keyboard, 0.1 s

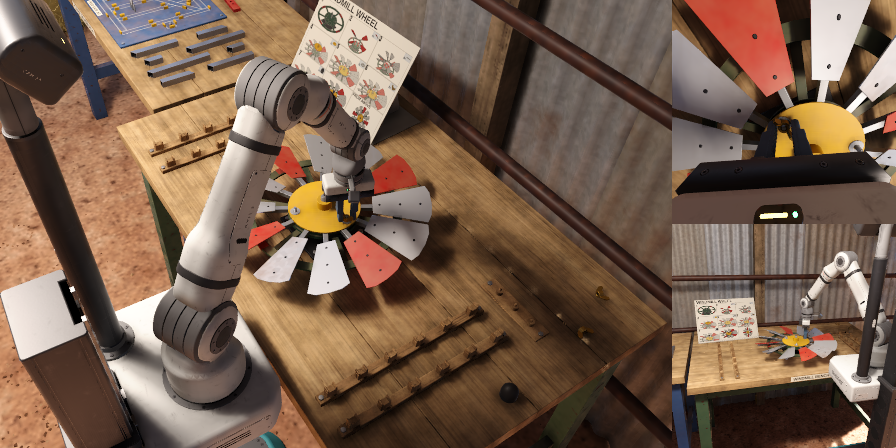R 49 1107 1065, 0 100 0, -98 0 -21, 20. Base. Camera 1202, 2 73 68, 100 -2 0

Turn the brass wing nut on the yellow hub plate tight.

> e10 x3
